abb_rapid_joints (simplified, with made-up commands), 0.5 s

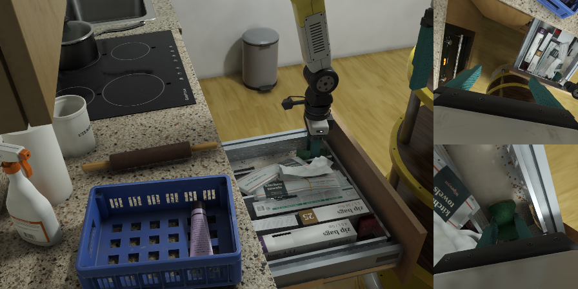R joints 19 68 -12 123 -11 -14 8, 390 -295 21, 0 0 -100, -35 -94 0, 36. L joints -7 8 -5 112 -10 61 7, 499 176 516, 0 0 -100, 0 -100 0, 110. Camera 966 552 865, -25 -74 -62, -93 36 -5
T_ROB_R: MoveAbsJ [18.5,67.5,-11.8,123.0,-10.5,-14.0,7.9], v10, fine, tool0;
T_ROB_R: g_MoveTo 36.1;
T_ROB_L: MoveAbsJ [-7.3,8.4,-5.4,111.6,-9.7,60.6,6.7], v10, fine, tool0;
T_ROB_L: g_MoveTo 110.0;

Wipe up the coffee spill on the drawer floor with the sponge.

T_ROB_R: MoveAbsJ [18.4,67.7,-13.3,122.8,-16.9,-14.3,1.8], v20, fine, tool0;
T_ROB_R: g_MoveTo 34.3;
